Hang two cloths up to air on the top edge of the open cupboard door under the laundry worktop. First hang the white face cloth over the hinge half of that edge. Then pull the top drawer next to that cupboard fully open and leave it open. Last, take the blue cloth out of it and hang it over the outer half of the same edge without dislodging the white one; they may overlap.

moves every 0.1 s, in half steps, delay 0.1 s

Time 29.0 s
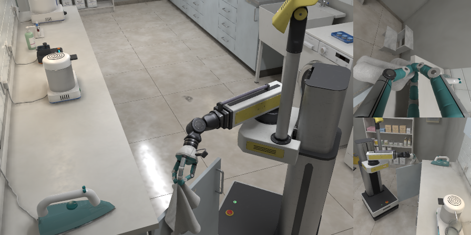C533 R493746524470542414411455509001t500495646i508500646m493510646e533721590

R438480546491500505500
R438504544502500499500
R443526541513500496500
R450546537525500491500
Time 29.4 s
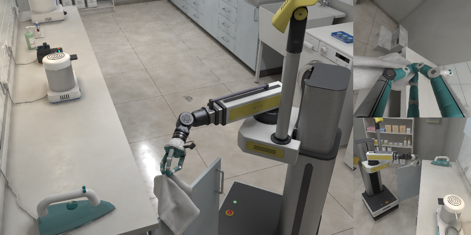C533 R481746532470542414411455509001t500495646i508500646m493510646e522721596

R457558531530500489500
R467564522536502488500
R478564512538502487500
R488560508536500488500
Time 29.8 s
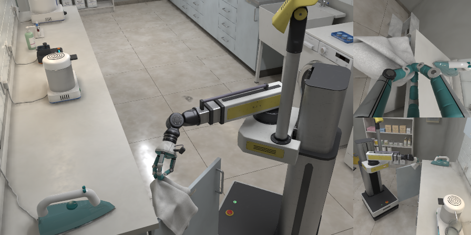C533 R474759538474562426408461500001t500495646i508500646m493510646e513721594

R493552504532500489500
R496542501528500490500
R498532501523500492500
R498520501513500494500
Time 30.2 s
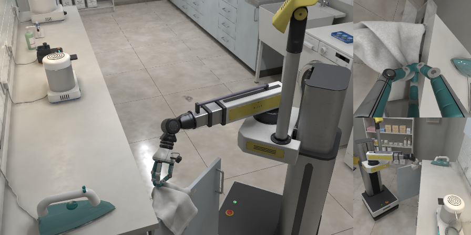C533 R473768538479577439406468492001t500495646i508500646m493510646e509721587

R500508500
R500502500502500499500
R500500500
hold
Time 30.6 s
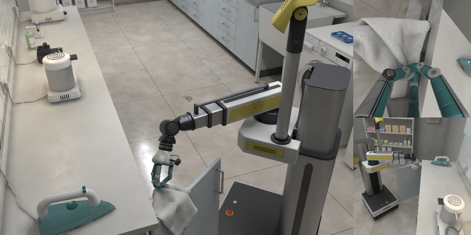C533 R473769538480579442405469492001t500495646i508500646m493510646e508721586

hold
hold
hold
hold
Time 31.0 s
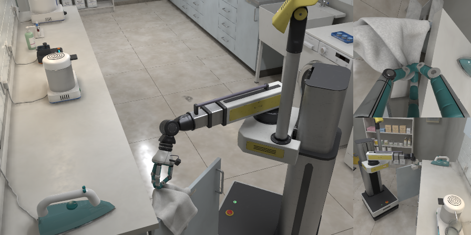C533 R473769538480579442405469492001t500495646i508500646m493510646e508721586

hold
hold
hold
hold
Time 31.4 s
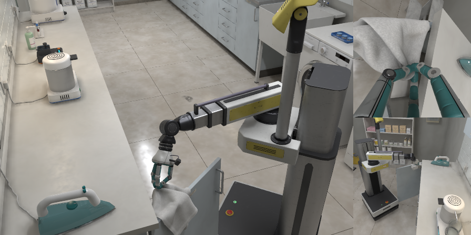C533 R473769538480579442405469492001t500495646i508500646m493510646e508721586

hold
hold
hold
hold
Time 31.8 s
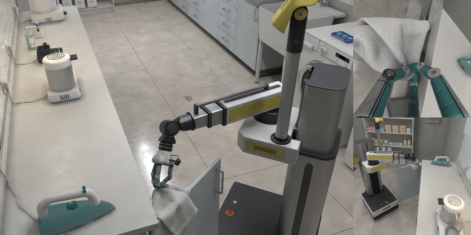C533 R473769538480579442405469492001t500495646i508500646m493510646e508721586

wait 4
Rt500525482i469486473m529477474
Rt500513490i480493484m518484485
Rt500490498i502505496m496496496
Rt500480500i517514500m482504500
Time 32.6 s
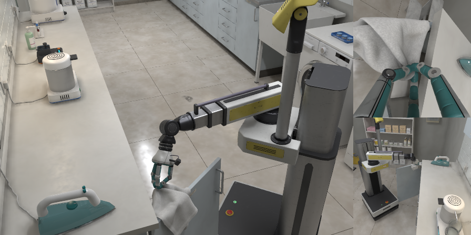C533 R473769538480579442405469492002t500493645i509500645m493509645e508721586

Rt500475501i520515501m480506501
Rt500480502i518514503m481508502
Rt500492501i508506501m492504501
Ri501502500m498501500
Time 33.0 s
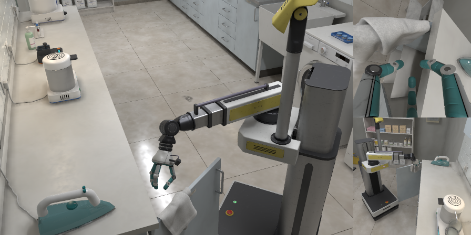C533 R473769538480579442405469492047t500468647i527515646m473515646e508721586

R501498504498500501500i499500500m501500500
R500490515492502502500t500501500
R498482532487504506500
R497472551481508507500
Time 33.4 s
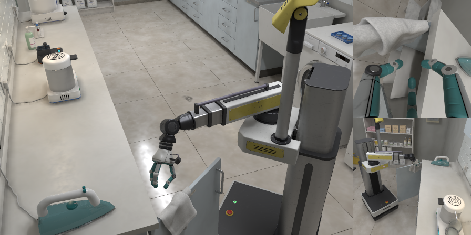C533 R472767541478576438406467494045t500470647i526515646m473515646e509721590

R495468566479510508500
R490470584482512509500
R484476598487514512500
R478480608494512514500
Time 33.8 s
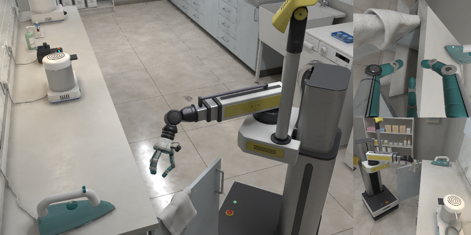C533 R470761557468566432408461506045t500470647i526515646m473515646e514721607

R472484609497510518500
R468486610501508518500
R468490609506506521500
R466492609508504523500
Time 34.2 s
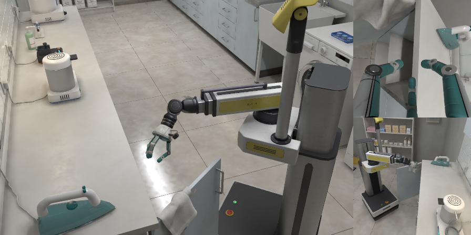C533 R464758579456561434414450511045t500470647i526515646m473515646e516721623

R464492608510504522500
R464492608512504522500
R464492608515504523500
R464492608515504523500
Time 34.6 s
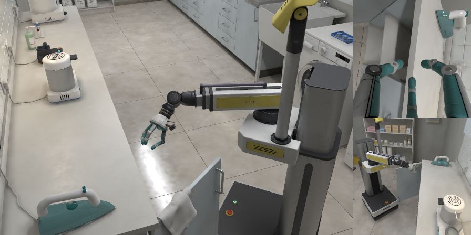C533 R456756601446558439423437508045t500470647i526515646m473515646e515721638

R464492608514504521500
R464490608514506519500
R465490607514508519500
R466488609514508519500
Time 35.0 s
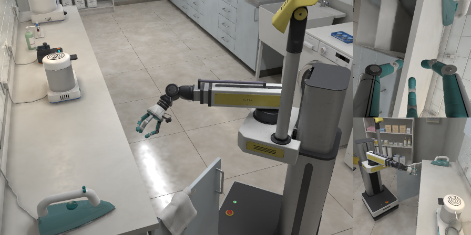C533 R448754623436555447433426504045t500470647i526515646m473515646e513721652

R466490609514508519500
R464490610515508517500
R464490608515508517500
R464490608517508516500
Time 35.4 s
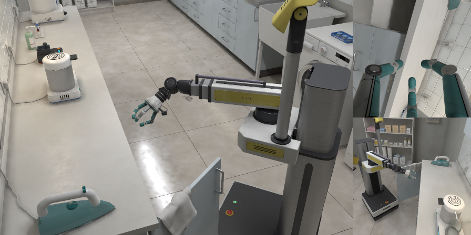C533 R441752645427551455443418500045t500470647i526515646m473515646e511721666

R465490605517508516500
R466490601517506516500
R469490596516506514500
R472492585516506512500
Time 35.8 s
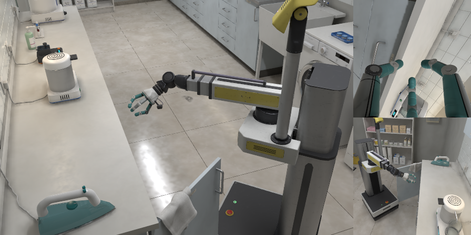C533 R434750666420548464452413492045t500470647i526515646m473515646e507721678

R476492571513506511500
R479494558512504507500
R484496546510504506500
R490498525505502503500
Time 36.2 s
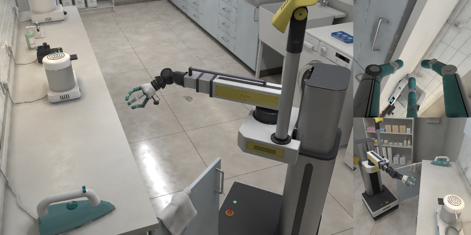C533 R429749679416546470456411486045t500470647i526515646m473515646e504721686

R498498509
hold
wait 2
R499504498
R500512500e499512498
